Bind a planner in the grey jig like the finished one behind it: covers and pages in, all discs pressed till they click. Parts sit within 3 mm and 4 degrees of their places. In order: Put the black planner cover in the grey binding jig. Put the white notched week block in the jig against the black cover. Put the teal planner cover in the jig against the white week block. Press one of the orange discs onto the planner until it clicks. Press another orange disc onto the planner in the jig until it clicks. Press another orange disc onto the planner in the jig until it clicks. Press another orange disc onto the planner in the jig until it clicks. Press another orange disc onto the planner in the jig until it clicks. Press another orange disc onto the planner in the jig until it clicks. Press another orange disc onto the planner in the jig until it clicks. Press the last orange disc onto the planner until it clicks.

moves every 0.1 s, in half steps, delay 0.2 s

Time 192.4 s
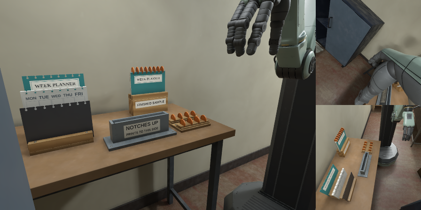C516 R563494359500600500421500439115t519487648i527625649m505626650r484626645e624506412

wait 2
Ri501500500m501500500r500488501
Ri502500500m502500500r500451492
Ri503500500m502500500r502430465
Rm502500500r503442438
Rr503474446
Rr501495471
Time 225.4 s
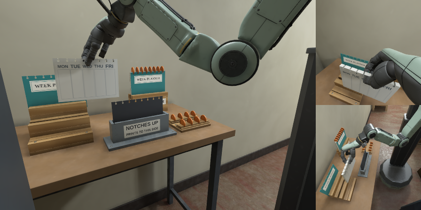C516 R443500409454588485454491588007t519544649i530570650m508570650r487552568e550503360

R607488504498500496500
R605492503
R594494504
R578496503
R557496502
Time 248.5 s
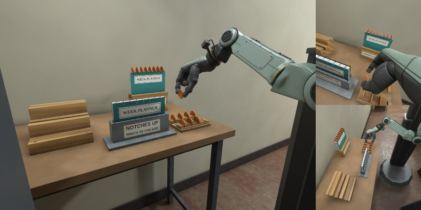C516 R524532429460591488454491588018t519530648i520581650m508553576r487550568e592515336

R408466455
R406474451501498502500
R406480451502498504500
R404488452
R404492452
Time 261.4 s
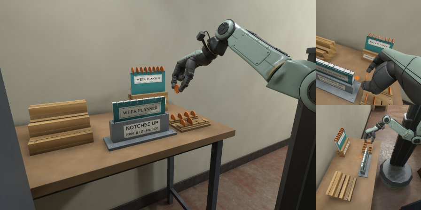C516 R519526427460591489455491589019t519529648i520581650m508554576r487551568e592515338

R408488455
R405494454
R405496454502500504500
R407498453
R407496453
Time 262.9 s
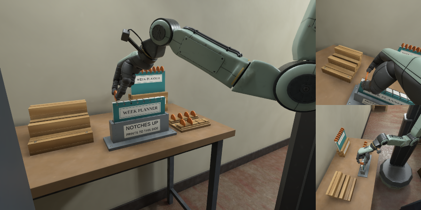C516 R465528401458590491454488588019t519530648i520581650m508554576r487552568e578514345

R502514499
R502518499
R500518500
R500514500
R500510500
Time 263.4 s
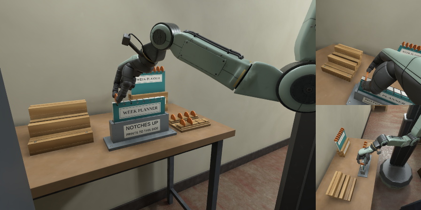C516 R465531401458590491454488588019t519530648i520581650m508554576r487552568e579514344

hold
R502506499
hold
hold
R500506500t501511498i502488497r500499500
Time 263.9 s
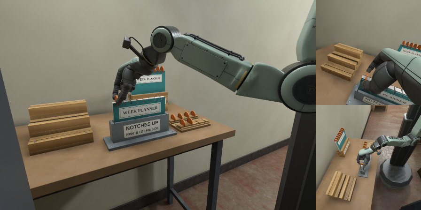C516 R465533401458590491454488588019t520530648i520581650m508554576r487552568e579514344

R500510500t502519495i503481494m500499501r500499501
R501516497t502523494i504477493
R501520497t501524493i504476493r499500500
hold
R499518498m500501499
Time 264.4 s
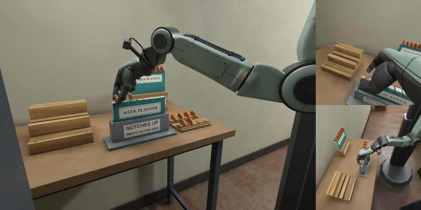C516 R466533401457590491454487588017t521530648i521581649m508553577r487551568e580514344

hold
hold
R499504498t500517496i503481495
R498496501t500506499i501493499
R498496501t500499500i499500500
Ri499501500
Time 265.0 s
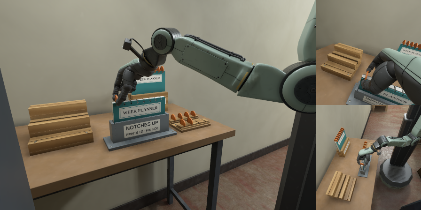C516 R466533401458590491454488588018t521531648i521581650m508554576r486551568e580514344

hold
Rt501500500i501500500
Rt500498500i500502500
Rt500496500i500504500
hold
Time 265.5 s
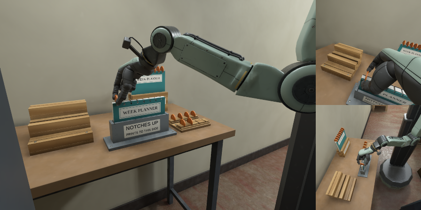C516 R465533401458590491454488588021t521529648i520584650m508554576r486551568e579514344

Rt500498500m500499502r500499502
R500498500t500499500m500498507r501498506
Rt499496501i500504500m500498509r501499506
R500498500t499492501i500507500m500499509r500499507
R500494500t499489501i500510500m500500506r500499506
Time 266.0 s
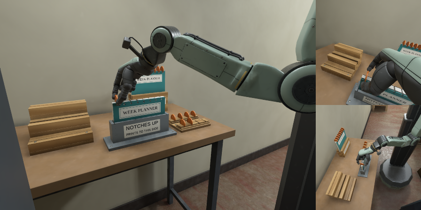C516 R465533401458590491454488588026t521526648i520588650m508553578r486550570e579514344

R500488500t499491500i499508500m500501504
R500474500
R503464501r500500501
R521464510m500500501
R545474522
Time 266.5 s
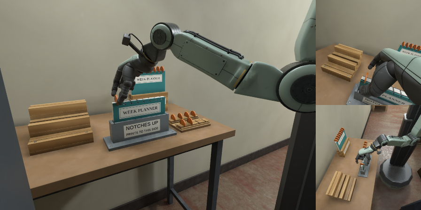C516 R465530401458590491454488588043t519514649i519599650m508553589r486549579e578514345

R571500534497500499500
R586528542
R591540543
R591540543499500498500
R591540543
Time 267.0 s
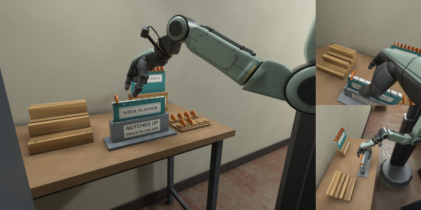C516 R480527408458590490454489588044t519513649i519599650m508553589r486549579e585515343

R590542544499500498500
R591542543
R591540543499502498500
R591542543498502496500
R590542544
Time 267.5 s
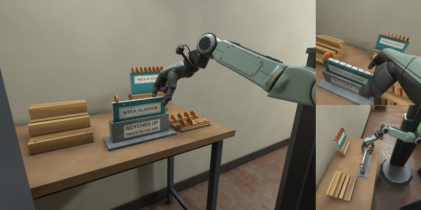C516 R505538420459590488453490588044t519513649i519599650m508553589r486549579e594515334

R590540544499500498500
R586542542499500498500
R571548534498500496500
R550552524
R527546513
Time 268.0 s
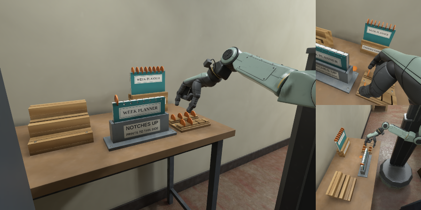C516 R530550432459591487454492588044t519513649i519599650m508553589r486549579e593515332

R509534504
R500516500
R499504498
hold
hold
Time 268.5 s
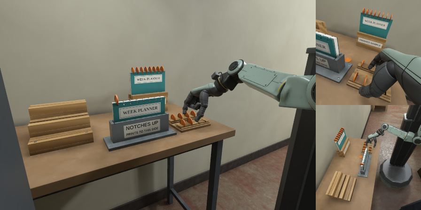C516 R538560435461591486453493588044t519513649i519599650m508553589r486549579e592515333

R498514501t500502500i500499500
R499530503498502501500t500506500i500496500
R499530503t500509500i500492500
R500520500500500500500t500511500i500490500
R500510500t500511500i500489500
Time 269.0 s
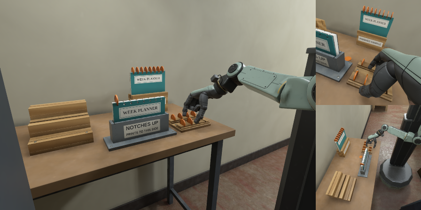C516 R537563435461591486454493589041t519515649i519598650m508553589r486549579e592515334

Rt500510500i501489500
Rt500509500i501493500
Rt500503500i501493500
Rt500500499i500495499
Rt501504499i501491498m500500498r500500498
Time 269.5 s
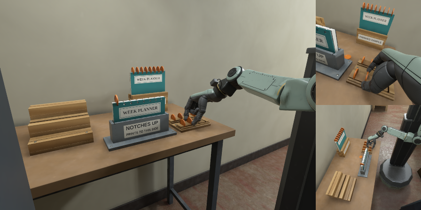C516 R537566435460591486454493589019t519530649i520583651m508553589r486549579e592515334

R501498497t501510497i501490497m500499496r500500496
R500484500
R498466501t501512498i501490498m500500496r500500497
R495444498m500500496r500500497
R487428493m500500496r500500497
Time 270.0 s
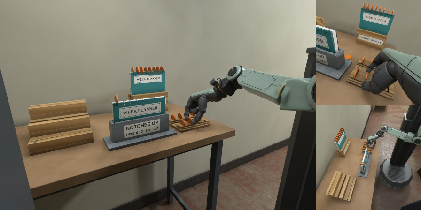C516 R537565435461591486454494589018t519529648i520581650m508552586r486549576e592515334

R470416486m500500496r500501497
R456414480501500502500m500500496r500501497
R448416477
R444418473m500501497r500501497
R437426469501498502500
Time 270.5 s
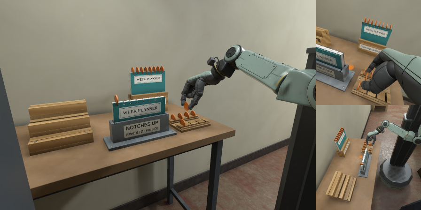C516 R531545432460591487454493589018t519530649i520581650m509552580r486550571e593515334

R430436468
R422446465501500502500m500501498r500501498
R418456461501500502500
R411472457
R409482457502498504500
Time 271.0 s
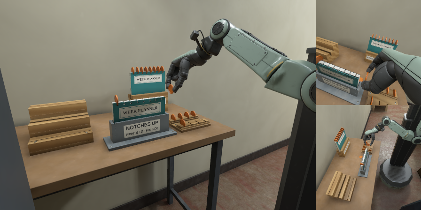C516 R513526424460591488454491589018t519530649i520581650m509554576r486551568e591515338

R409490457
R409494457
R409496457501500502500
R414498458504500503500
R431516465
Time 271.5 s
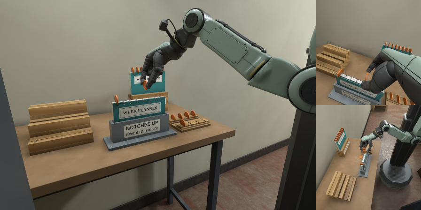C516 R488521412459591489454490588019t519530649i520581650m509554575r486551567e585515343

R452534477
R476538488
R491530496
R499516498
hold
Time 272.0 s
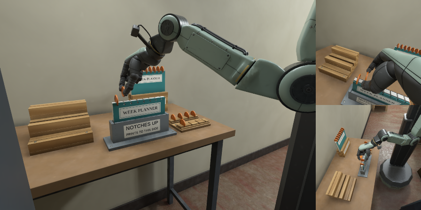C516 R471526404458590491454488588019t519530649i520581650m509554575r486551567e580514345

hold
hold
R503506501
R503514501
R500518500
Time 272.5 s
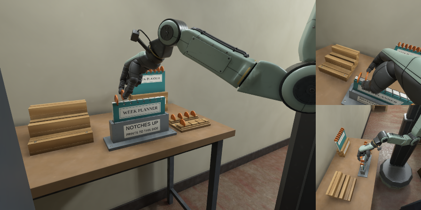C516 R471528404458590491454488588019t519530649i520581650m509554575r486551567e581514344

R500518500
R500514500
R500510500
hold
R502506499
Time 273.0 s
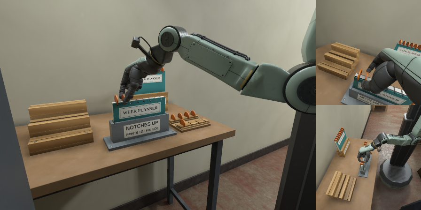C516 R471532404458590491454488588019t519530649i520581650m509554575r486551567e582514343

R500506500500500500500
hold
hold
R501506497t501513497i502486497m500500501r500500501
R501510497t501521494i503478493m500500502
R499514498t501525493i504474492m500500501
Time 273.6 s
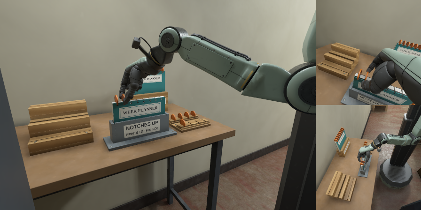C516 R471533404457590491454488588019t520530649i520581650m509554575r486551567e583514343

R501520497t501525493
hold
Rt501524493m500500499
hold
hold
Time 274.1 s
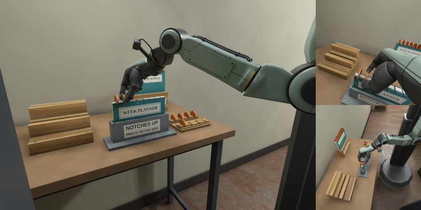C516 R471533404457590491454487588017t521531648i520581650m509554576r486551568e583514343

R500506500t500512497i502486497
R498498501t500499500i500499500m500500501
R498498501i500501500
R500498500
Rt501500500
Rt500499500i500500499
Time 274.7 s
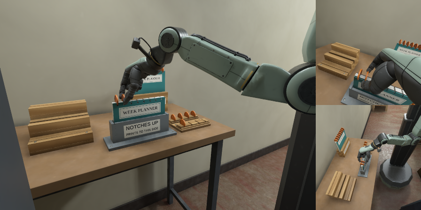C516 R471533404458590491454488588020t520529648i520582651m509554576r486551568e583514343

Rt500495500i500504500
Rt499493500i499508500m500499506r500498505
Rt499495500i499506500m500500507r500499506
Rt499499500i500502500m499500507r500499506
Rt499500500m499500506r500499506
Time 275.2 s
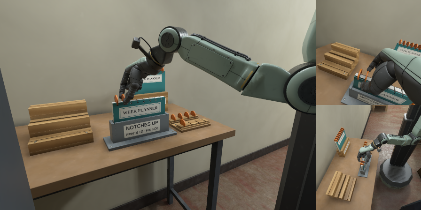C516 R471533404458590491454488588027t520525649i520587650m509554578r486551569e583514343

Rt499497500i500503500m500499505r500499505
R500498500t500493500i500507500m500499504r500499504
R500494500t500490500i500509500m500500502
R500488500m500500501
R500474500t500496500m500500501
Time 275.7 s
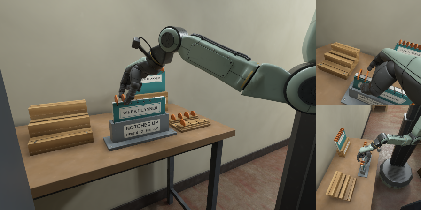C516 R471533404458590491454488588034t519520649i519593650m508553588r486549578e583514343

R504462503
R521458510
R544460520
R570486532497500499500
R585516540
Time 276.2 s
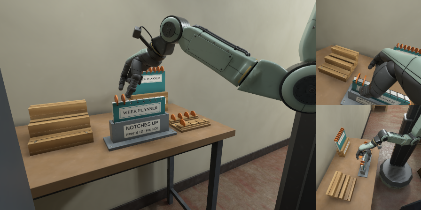C516 R473525405458590491454488588044t519513649i520599650m508553590r486548579e581514344

R591538543497500499500
R591546542
R585552540498500496500
R582556539
R582558539499500498500
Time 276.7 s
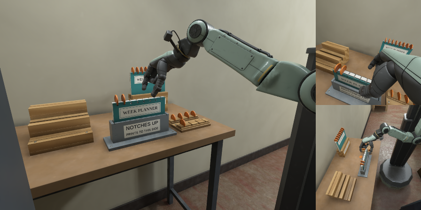C516 R495529415458590489454490588044t519513649i520599650m508553590r486548579e591515338

R582560537499502498500
R582560537498502496500
R579560536
R562562529499500498500
R543562519
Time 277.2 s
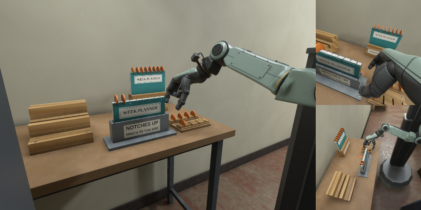C516 R518545426460591487454492588044t519513649i520599650m508553590r486548579e594515332

R522550509
R508534503
R500518500
hold
hold
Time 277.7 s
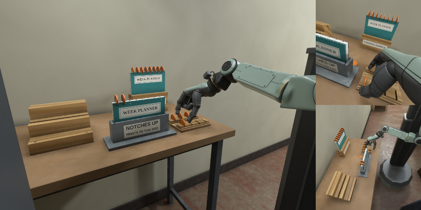C516 R529560430460591486454493588044t519513649i520599650m508553590r486548579e594515331

hold
R500514500t500505500i500497500
R498528501499500498500t500508500i500494500
R498528501t500511500i500491500
R500520500t500511500i500490500
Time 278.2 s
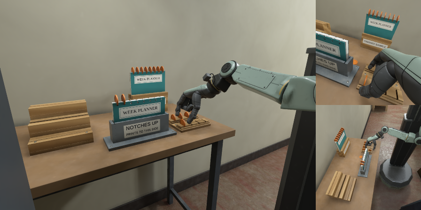C516 R529562430460591487454493588043t519513649i520599650m508553590r486548579e594515331

Rt500510500i500489500
R502504499t500509500i501489500
Rt500508500i500494500
R500500500t500498500
Rt501501499i501494498m500500499
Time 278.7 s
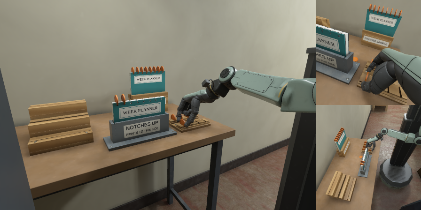C516 R529566430461591486454493588020t519529649i520583651m508553590r486548579e594515331

Rt501505498i502490497m500500496r500500497
R500498500t501510498i501489498
R500484500t501511498i501492499m500500496r500500496
R500466500m500500496r500500497
R496444497i501491498m500500496r500500497
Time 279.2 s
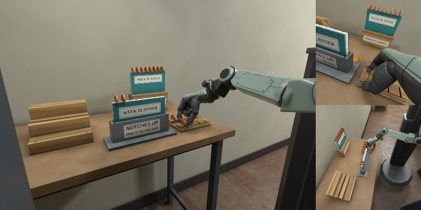C516 R529566430461591486454493588019t519528648i521580650m508553586r486549577e594515331

R491428496m500500496r500500497
R480416492m500500496r500501497
R469408487501500502500
R461408484m500500497r500501497
R456412480
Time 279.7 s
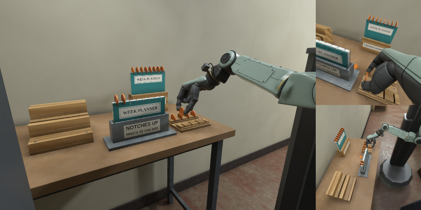C516 R526550429461591487454493588018t520529648i520581650m508553580r486549572e594515332

R448420477501498502500m500501497r500501497
R437430473
R425450466501500502500
R415468460501500502500
R409484458502498504500
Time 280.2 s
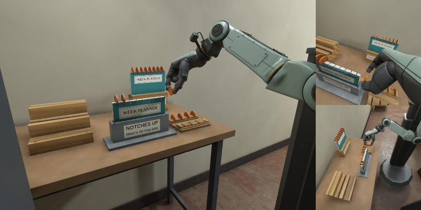C516 R513527424460591488454492588019t520529648i520581650m508554576r486550568e592515338

R409492458
R409494458502500504500
R413494461
R430512468
R452530477501500502500
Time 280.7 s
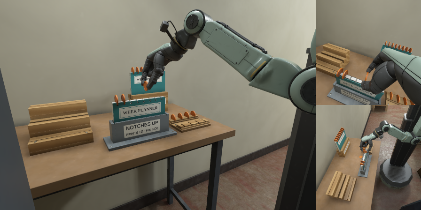C516 R488521412459590490454489588019t520529648i520581650m508554576r486551568e586515343

R476534488
R492528497
R499516498
hold
hold
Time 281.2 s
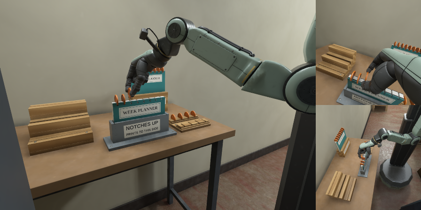C516 R476528407458590490454488588019t520529648i520581650m508554576r486551568e583514343

hold
R503506501
R503512501
R500518500
R499518498
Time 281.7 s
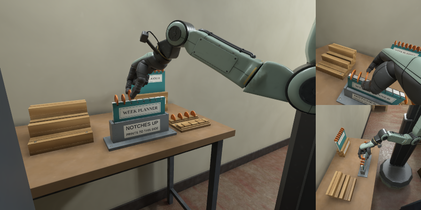C516 R477529407458590490454488588019t520529648i520581650m508554576r486551568e584514343

R499516498
R500510500
R502506499
R502506499500498500500
Rt499509498i502490497r500501500
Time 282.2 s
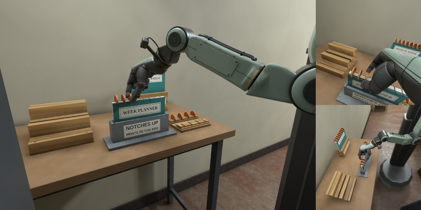C516 R476533407458590490454488588019t520530648i520581650m508554576r486551568e585515342

hold
Rt499512498i502487497m500500501
R500506500t501520495i503480494r500500501
R500508500t501524493i503476492
R500514500t501525493i504475492r500500499
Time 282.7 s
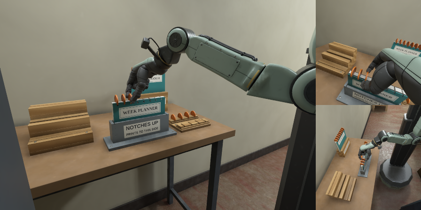C516 R477533407457590490454488588018t520530648i521580650m508554576r486551568e586515342

R501520497r500500499
R501520497t501523493m500500499
hold
hold
hold
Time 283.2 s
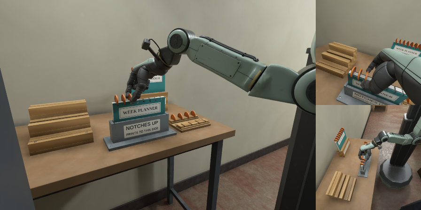C516 R477533407457590490454487588017t521531648i521580650m508554576r486551567e586515342

R500506500t500512498i501487497
R500498500t500500501i500499500
R498498501t500499500i500501500
hold
R500500500t500500499i500501500
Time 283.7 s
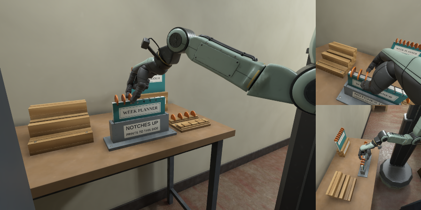C516 R477533407457590490454488588020t520529649i521581650m508554576r486551567e586515342

Rt500499500
Rt500496500i500504500m500500501r500500501
Rt500495501i499506500m500499506r500498506
Rm500498509r500499506
Rt499499501i499502500m500498509r500499506
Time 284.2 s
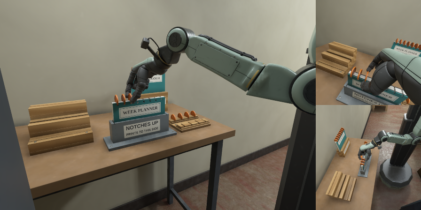C516 R476533407458590490454488588024t520526648i521585650m508554576r486551568e585515342

Rt499499500i499501500m500500507r500499506
R500498500t499496500i499504500m500501505r500499505
R500496500t500492500i500508500r500499504
R500494500t500490500i500510500
R500488500
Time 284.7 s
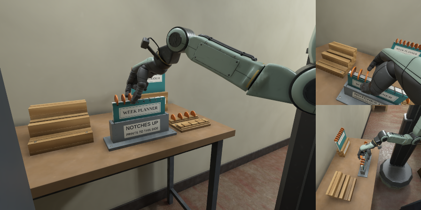C516 R476533407458590490454488588032t519521649i519591650m508552588r486549578e585515342

R500476500
R503464501
R518456513
R535458529
R557480547
